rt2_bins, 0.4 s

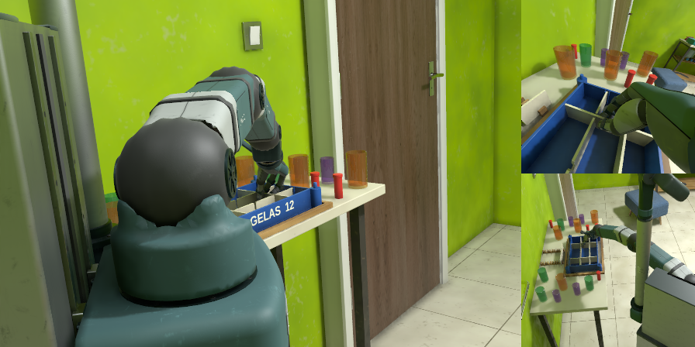R 262 806 48, -36 37 -86, 80 60 -7, 0, tips 15 40 125, 21 54 125, 4 56 125. Base. Camera 62 -543 411, 14 96 -22, 98 -16 -8

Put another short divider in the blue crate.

0 128 128 128 128 128 128 230 128 115 131 129 138 130 128 136 130 128 128 128
